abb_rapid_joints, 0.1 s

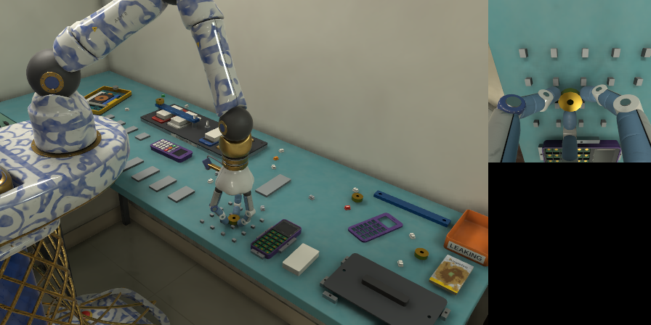R joints 36 50 -32 114 51 31 -73, 251 -367 819, 0 0 -100, 85 -53 0, 28, tips 0 -21 147, 20 12 147, -18 11 147. Torso joints 581. Base. Camera -449 -952 1516, 67 54 -51, 63 -77 2
MoveAbsJ [36.4,49.7,-31.6,114.1,50.6,31.1,-72.7], vmax, fine, tool0;
g_MoveTo 27.7;
Set_thumb [0.0,-21.4,147.2];
Set_index [20.1,11.8,147.1];
Set_middle [-18.1,10.7,146.9];
Set_torso [581.4];
Set_base [0.0,0.0,0.0];

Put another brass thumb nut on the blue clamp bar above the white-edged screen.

g_MoveTo 11.5;
Set_thumb [0.0,-13.8,144.8];
Set_index [13.6,7.7,144.1];
Set_middle [-14.0,7.6,144.9];
Set_base [-0.2,0.1,0.0];
